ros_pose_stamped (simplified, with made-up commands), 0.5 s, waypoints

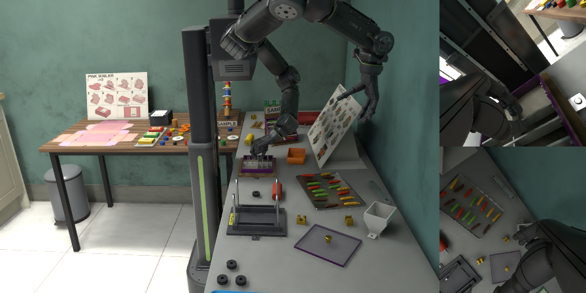R 421 -360 376, -70 -12 -71, 70 13 -71, 81, tips 13 -10 103, 18 89 104, 3 90 105, -11 90 102, -24 88 86. L 123 21 47, -19 -1 -98, 97 14 -19, 10, tips 12 -27 105, 19 -48 105, 8 -50 105, -9 -36 47, -19 -35 43. Base. Camera 178 -1492 716, -13 92 -37, 99 12 -6
right_pose: {position: {x: 0.4211, y: -0.3601, z: 0.3759}, orientation: {x: -0.593, y: -0.709, z: 0.292, w: 0.247}}
right_gripper: {position: 0.0806}
right_thumb: {thumb_x: 0.0125, thumb_y: -0.0104, thumb_z: 0.1033}
right_index: {index_x: 0.0178, index_y: 0.0890, index_z: 0.1043}
right_middle: {middle_x: 0.0033, middle_y: 0.0896, middle_z: 0.1053}
right_ring: {ring_x: -0.0105, ring_y: 0.0899, ring_z: 0.1022}
right_little: {little_x: -0.0237, little_y: 0.0879, little_z: 0.0858}
left_pose: {position: {x: 0.1231, y: 0.0215, z: 0.0466}, orientation: {x: -0.653, y: -0.751, z: 0.068, w: 0.068}}
left_gripper: {position: 0.0097}
left_thumb: {thumb_x: 0.0118, thumb_y: -0.0265, thumb_z: 0.1046}
left_index: {index_x: 0.0185, index_y: -0.0476, index_z: 0.1050}
left_middle: {middle_x: 0.0082, middle_y: -0.0499, middle_z: 0.1053}
left_ring: {ring_x: -0.0088, ring_y: -0.0360, ring_z: 0.0470}
left_little: {little_x: -0.0187, little_y: -0.0354, little_z: 0.0430}
base: {forward: 0.0000, left: 0.0000, turn_left: 0.000}

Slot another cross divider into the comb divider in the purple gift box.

right_pose: {position: {x: 0.4209, y: -0.3599, z: 0.3761}, orientation: {x: -0.593, y: -0.709, z: 0.292, w: 0.246}}
left_pose: {position: {x: 0.0916, y: 0.1091, z: 0.1116}, orientation: {x: -0.653, y: -0.750, z: 0.075, w: 0.066}}
left_gripper: {position: 0.0109}
left_thumb: {thumb_x: 0.0119, thumb_y: -0.0257, thumb_z: 0.1048}
left_index: {index_x: 0.0190, index_y: -0.0506, index_z: 0.1050}
left_middle: {middle_x: 0.0065, middle_y: -0.0519, middle_z: 0.1053}
left_ring: {ring_x: -0.0087, ring_y: -0.0345, ring_z: 0.0531}
left_little: {little_x: -0.0180, little_y: -0.0334, little_z: 0.0483}
base: {forward: -0.0002, left: 0.0000, turn_left: 0.000}
